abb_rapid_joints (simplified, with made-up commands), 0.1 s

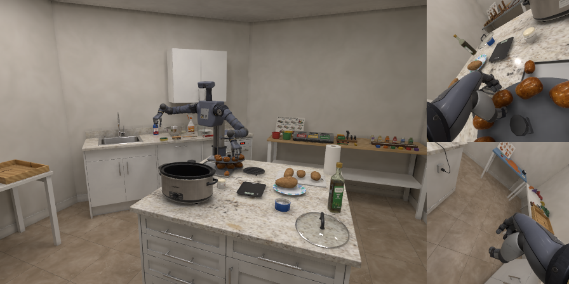R joints 64 69 -53 117 69 -73 30, 520 -291 288, 0 -1 -100, 97 26 0, 22, tips 15 21 124, 15 73 126, 7 43 74, -10 40 66, -21 39 59. L joints -11 52 25 92 18 -72 55, 413 688 119, 6 11 -99, -41 -90 -12, 45, tips 14 -17 124, 24 -77 125, 6 -78 125, -10 -40 61, -22 -40 55. Torso joints 864. Base. Camera 1972 1981 715, -69 -69 -22, -71 71 0
T_ROB_R: MoveAbsJ [63.8,68.9,-53.4,116.7,68.8,-72.6,29.8], v10, fine, tool0;
T_ROB_R: g_MoveTo 21.7;
T_ROB_R: Set_thumb [15.1,21.4,124.1];
T_ROB_R: Set_index [15.0,72.9,125.8];
T_ROB_R: Set_middle [6.6,43.2,74.3];
T_ROB_R: Set_ring [-10.0,39.9,65.8];
T_ROB_R: Set_little [-21.1,39.3,59.2];
T_ROB_L: MoveAbsJ [-11.0,52.1,24.7,91.9,17.7,-72.4,54.6], v10, fine, tool0;
T_ROB_L: g_MoveTo 45.3;
T_ROB_L: Set_thumb [14.4,-17.1,124.1];
T_ROB_L: Set_index [24.0,-77.2,125.3];
T_ROB_L: Set_middle [6.5,-77.6,125.4];
T_ROB_L: Set_ring [-10.3,-40.2,60.6];
T_ROB_L: Set_little [-21.9,-40.2,54.8];
Set_torso [863.9];
Set_base [0.0,0.0,0.0];

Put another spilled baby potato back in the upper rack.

T_ROB_R: g_MoveTo 21.9;
T_ROB_R: Set_thumb [15.1,21.5,124.1];
T_ROB_R: Set_index [14.9,72.7,125.8];
T_ROB_R: Set_middle [6.6,43.3,74.5];
T_ROB_R: Set_ring [-10.0,39.8,65.7];
T_ROB_R: Set_little [-21.6,39.2,58.7];
T_ROB_L: MoveAbsJ [-11.4,54.9,26.9,94.7,20.5,-76.5,54.1], v150, fine, tool0;
T_ROB_L: g_MoveTo 46.1;
T_ROB_L: Set_thumb [14.5,-16.9,124.1];
T_ROB_L: Set_index [24.0,-77.4,125.3];
T_ROB_L: Set_middle [6.4,-76.9,125.3];
T_ROB_L: Set_ring [-10.3,-41.2,64.6];
T_ROB_L: Set_little [-22.0,-40.2,57.8];
Set_base [0.1,0.2,0.0];
